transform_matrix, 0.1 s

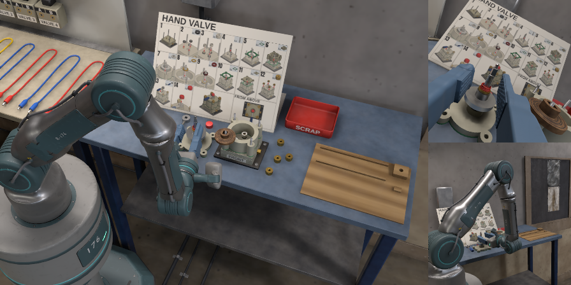R 358 322 97, -16 99 1, 97 16 18, 38. Base. Camera 730 -508 1055, -24 62 -75, 94 35 -1
matrix: -0.172 0.972 -0.161 0.358 -0.039 0.157 0.987 0.322 0.984 0.176 0.011 0.097; gripper: 0.038
base: 0.000 0.000 0.000

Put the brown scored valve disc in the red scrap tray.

matrix: -0.176 0.968 -0.180 0.361 -0.030 0.177 0.984 0.303 0.984 0.178 -0.002 0.120
